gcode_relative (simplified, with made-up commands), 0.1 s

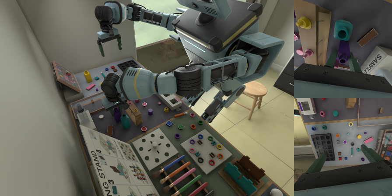R 549 -298 235, 0 0 -100, 97 25 0, 110. L 654 35 63, 2 -16 -99, 99 14 0, 35. Base. Camera 728 602 666, -30 -67 -68, -90 43 -3

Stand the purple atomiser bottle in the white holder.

T2 G91 G1 X0.0 Y0.0 Z11.5 A0.0 B0.0 C0.0 S28.5
